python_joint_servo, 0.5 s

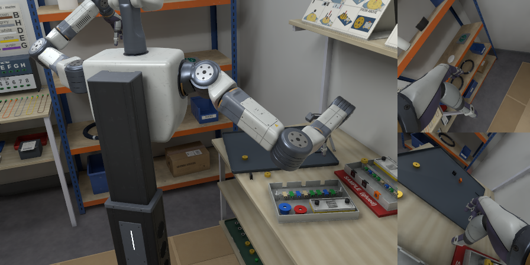R joints -44 50 54 96 91 -72 -52, 298 -594 108, -2 0 -100, 92 40 -2, 52, tips 15 -1 125, 15 88 122, 6 44 74, -10 40 66, -22 39 59. L joints 96 57 -58 103 75 -98 40, 551 297 464, 0 0 -100, -100 0 0, 96, tips 15 12 123, 21 -106 124, 4 -106 125, -13 -107 122, -28 -104 102. Torso joints 766. Base. Camera -1025 -497 814, 86 25 -44, 25 -97 -6
right.servo_j([-0.776, 0.866, 0.940, 1.681, 1.589, -1.255, -0.916])
right.gripper.move(0.052)
right.move_thumb(0.015, -0.001, 0.125)
right.move_index(0.015, 0.088, 0.122)
right.move_middle(0.006, 0.044, 0.074)
right.move_ring(-0.010, 0.040, 0.066)
right.move_little(-0.022, 0.039, 0.059)
left.servo_j([1.667, 1.001, -1.020, 1.800, 1.308, -1.706, 0.702])
left.gripper.move(0.096)
left.move_thumb(0.015, 0.012, 0.123)
left.move_index(0.021, -0.106, 0.124)
left.move_middle(0.004, -0.106, 0.125)
left.move_ring(-0.013, -0.107, 0.122)
left.move_little(-0.028, -0.104, 0.102)
torso.move(0.766)
base.move(0.000, 0.000, 0.000)

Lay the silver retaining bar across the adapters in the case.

right.servo_j([-0.582, 1.051, 0.635, 1.636, 1.199, -0.965, -0.092])
right.gripper.move(0.021)
right.move_thumb(0.017, 0.022, 0.107)
right.move_index(0.017, 0.066, 0.108)
right.move_ring(-0.010, 0.040, 0.065)
right.move_little(-0.021, 0.039, 0.059)
left.servo_j([1.666, 1.001, -1.020, 1.800, 1.307, -1.705, 0.702])
